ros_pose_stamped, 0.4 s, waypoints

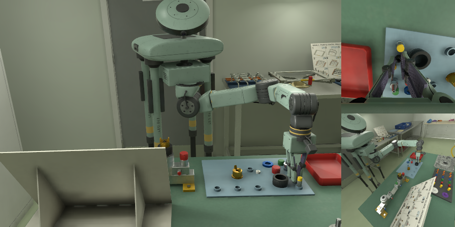R 790 172 886, 0 0 -100, -17 -98 0, 13. Base. Camera 1548 -450 1425, -92 24 -32, 27 96 -5
pose: {position: {x: 0.7895, y: 0.1718, z: 0.8865}, orientation: {x: 0.996, y: -0.087, z: 0.001, w: 0.001}}
gripper: {position: 0.0126}
base: {forward: 0.0000, left: 0.0000, turn_left: 0.000}

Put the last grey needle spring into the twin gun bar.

pose: {position: {x: 0.7829, y: 0.1544, z: 0.9528}, orientation: {x: 0.996, y: -0.087, z: 0.001, w: 0.001}}
gripper: {position: 0.0101}
base: {forward: -0.0001, left: 0.0001, turn_left: 0.000}
